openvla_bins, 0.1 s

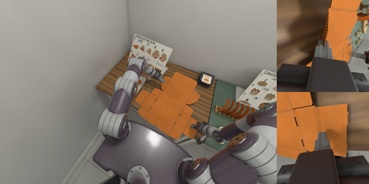R 402 251 775, -18 9 98, 79 60 9, 0. L 221 -95 931, 77 50 40, 34 21 -92, 2. Base. Camera 840, 0 -54 -84

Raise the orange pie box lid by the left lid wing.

132 132 135 129 129 128 0 128 128 128 128 128 128 0 128 128 128
